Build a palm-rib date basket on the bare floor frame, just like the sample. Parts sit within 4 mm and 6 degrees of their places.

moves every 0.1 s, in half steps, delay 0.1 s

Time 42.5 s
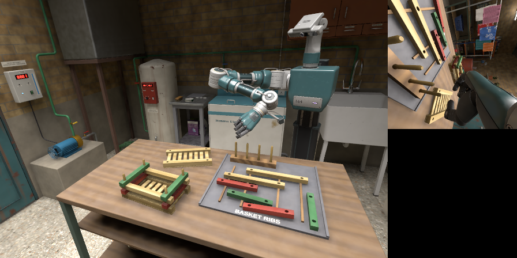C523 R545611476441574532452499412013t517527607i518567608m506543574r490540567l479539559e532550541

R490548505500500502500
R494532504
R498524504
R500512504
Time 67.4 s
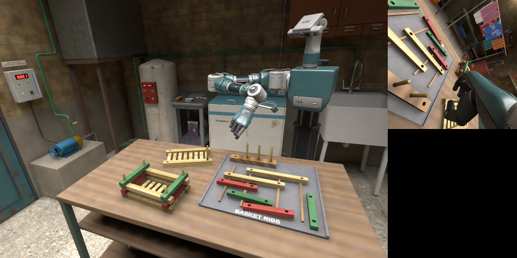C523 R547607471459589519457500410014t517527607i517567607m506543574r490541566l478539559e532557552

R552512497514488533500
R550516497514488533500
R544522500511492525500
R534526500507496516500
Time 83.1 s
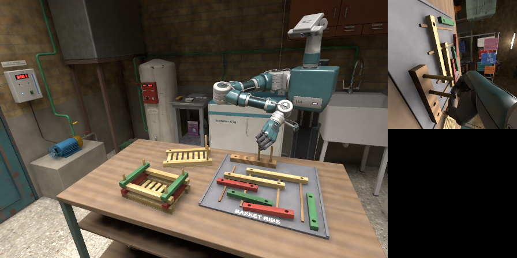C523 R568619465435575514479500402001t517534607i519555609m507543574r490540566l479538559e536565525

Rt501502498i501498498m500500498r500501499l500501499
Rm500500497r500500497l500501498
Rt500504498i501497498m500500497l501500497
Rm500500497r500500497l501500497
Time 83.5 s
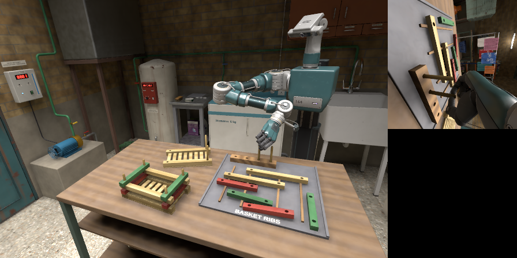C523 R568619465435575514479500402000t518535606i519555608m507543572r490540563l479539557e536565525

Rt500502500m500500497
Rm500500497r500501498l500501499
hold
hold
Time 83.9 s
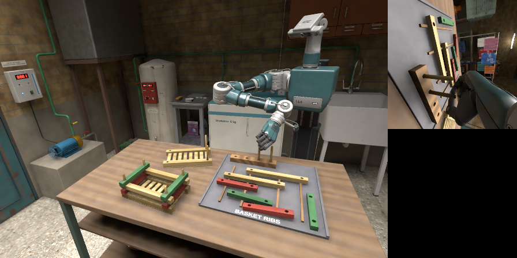C523 R568619465435575514479500402000t518534606i519555608m507543568r490541561l479540555e536565525

Rt500503499r499501499l501499500
hold
hold
hold
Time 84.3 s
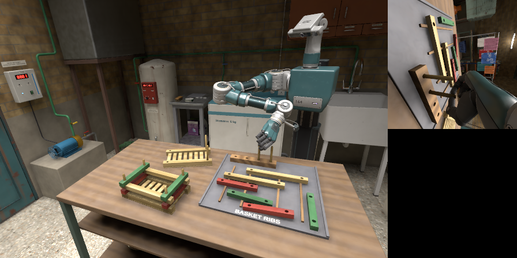C523 R568619465435575514479500402000t517534606i519555608m507543568r490541560l479539555e536565525

Rl501499500
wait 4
R502484500
R502468500e496476506
R500452502e496464508
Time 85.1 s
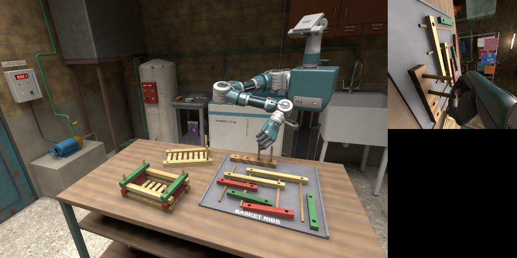C523 R568617465435575514479500402000t517534606i519555608m507543568r490541560l480538555e536564525

R492450506e493464520
R461454516500502500500
R428462528
R404474539500504500500
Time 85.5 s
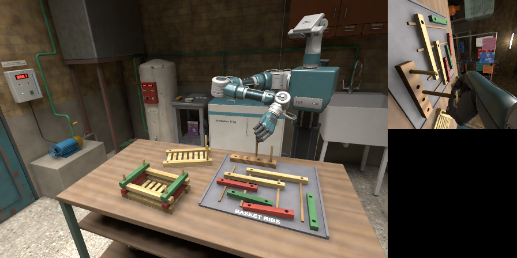C523 R560608468435575514478500402000t517534606i519555608m507543568r490542560l480538555e533557535

R398486540500504500500
R394494538500504500500e499494630
R394498538500504500500e507492623
R394498540500504500500
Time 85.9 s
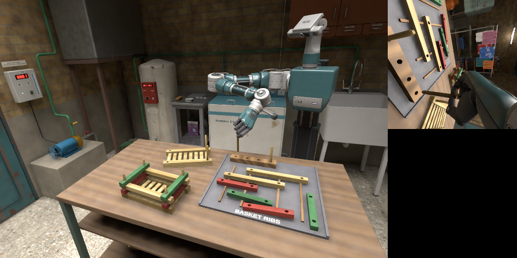C523 R539606476436575516475500403000t517534606i519555608m507543568r490542560l480538555e532556560

R396500542500506500500
R394500542
R394500540498504500500
R394500540498506500500
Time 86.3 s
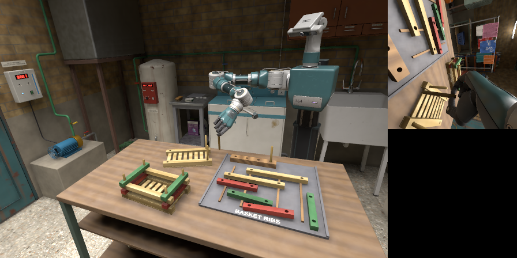C523 R517606484437575518472500404000t517534606i519555608m507543568r490542560l480538555e536556578

R396500540
R396500540500504502500
R394500540500504502500
R394498540498506500500
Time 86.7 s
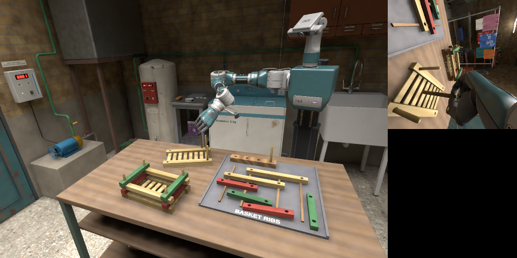C523 R495607492437575520469500405000t517534606i519555608m507543568r490542560l480538555e540557587

R394498540498506500500
R396500540
R398504540500504502500
R402508539
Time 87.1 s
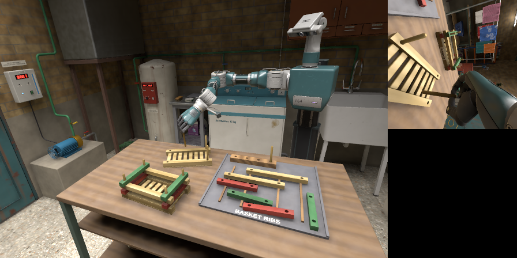C523 R473607500438576522466499406000t517534606i519555608m507543568r490542560l480538555e540558588

R412512535
R432520526500502500500
R457524518
R482518507
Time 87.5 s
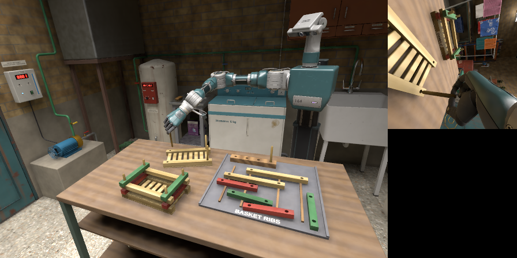C523 R458611506439576523464500407000t517534606i519555608m507543568r490542560l480538555e539559586

R496506504500500502500
hold
hold
hold
hold
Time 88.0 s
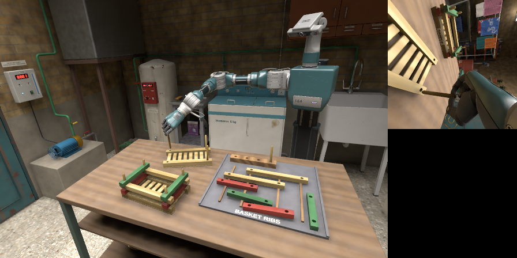C523 R457612506438575523464499407000t517534606i519555608m507543568r490542560l480538555e539559586

hold
R506504500496500504500
R508508498492500508500
R508510500492500506500
R506506498
R504506498
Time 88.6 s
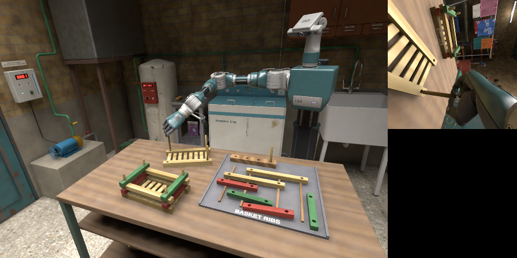C523 R458614506436574520464494407000t517534606i519555608m507543568r490542560l480538555e540560587

R502506498
R502506500
R504506500
hold
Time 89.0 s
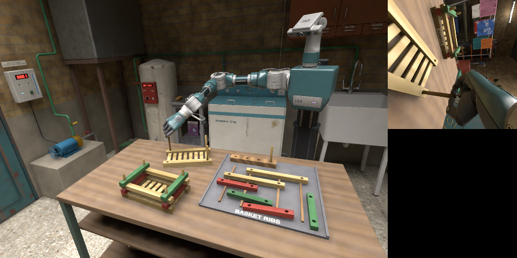C523 R458615506436574520464494407000t517534606i519555608m507543568r490542560l480538555e540560587

R504500500
hold
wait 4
R504510500
R504520502
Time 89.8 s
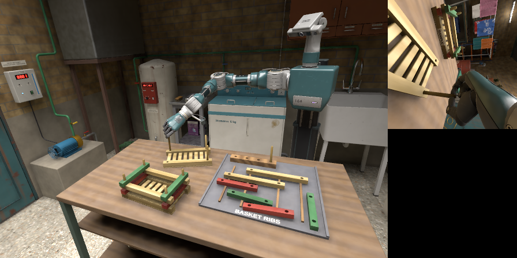C523 R458616506436574520464494407000t517534606i519555608m507543568r490542560l480538555e540560587

R504524502
R504518500
hold
hold
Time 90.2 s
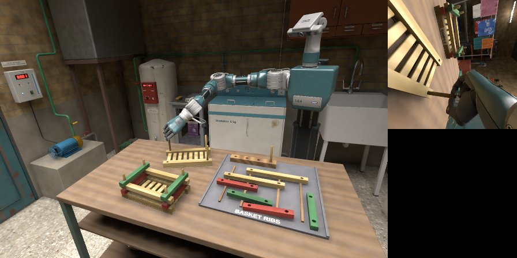C523 R458620506436574519465494407000t517535606i519555608m507543568r490542560l480538555e539561586

hold
hold
hold
hold
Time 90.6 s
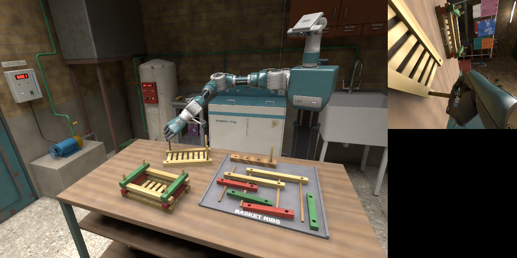C523 R458620506436574520464494407000t517535606i519555608m507543568r490542560l480538555e539561586

hold
Rt500501499i500499499
R502496500t500501500i500499500
Rt500499500i500501500
Rt500498500i500502500
R504496500t500497501i500503500
